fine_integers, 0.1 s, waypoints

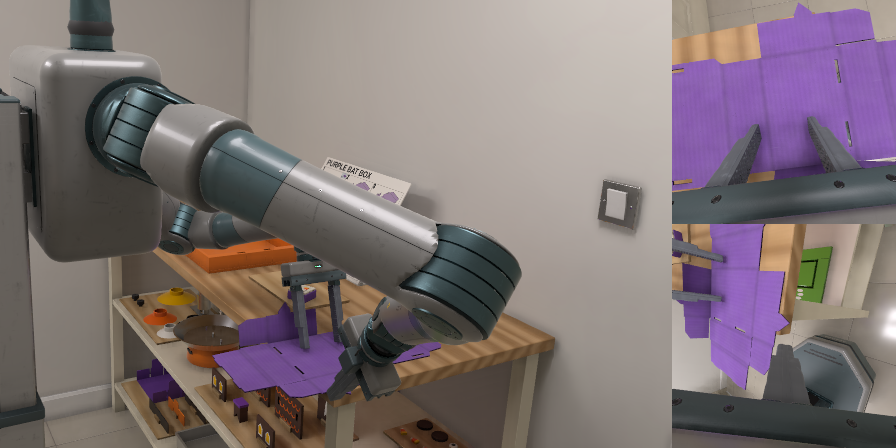R 407 -186 882, 1 64 -77, -2 -77 -64, 0. L 506 24 878, -1 -34 -94, -100 3 0, 69. Base. Camera -224 -1116 1482, 53 81 -25, 84 -54 6
40749,-18580,88176,-24466,250,-96,0,50559,2423,87786,19983,-20620,3517,6929,0,0,0

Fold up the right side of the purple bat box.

40960,-15817,85028,-24486,247,-74,0,50517,2471,87049,19977,-20546,3530,7014,15,-36,0
